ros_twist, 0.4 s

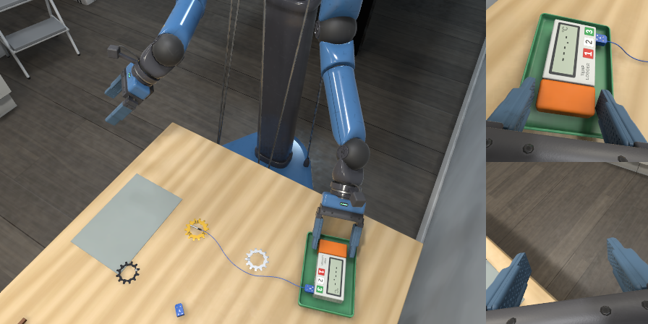R 479 -212 154, 55 -53 -64, -69 -72 0, 94. L 470 441 27, 72 24 -65, 32 -95 1, 76. Base. Camera 887 444 820, -52 -32 -79, -53 85 1

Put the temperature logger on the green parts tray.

right_twist: {linear: {x: 0.000, y: 0.000, z: 0.000}, angular: {x: 0.00, y: 0.00, z: 0.00}}
right_gripper: {position: 0.094}
left_twist: {linear: {x: -0.002, y: -0.001, z: 0.037}, angular: {x: 0.00, y: 0.00, z: 0.00}}
left_gripper: {position: 0.076}
cmd_vel: {linear: {x: 0.000, y: 0.000}, angular: {z: 0.000}}
